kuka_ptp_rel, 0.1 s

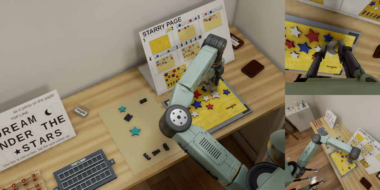R joints -17 109 87 89 70 90 -74, 693 -284 909, -1 -5 -100, 1 -100 5, 34. Torso joints 587. Base. Camera 112 531 2147, 48 -36 -80, -65 -76 -5

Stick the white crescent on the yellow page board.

PTP_REL {A1 1.81, A2 -0.31, A3 0.63, A4 -1.26, A5 0.35, A6 -0.20, A7 -0.17}
GRIP(28.9)
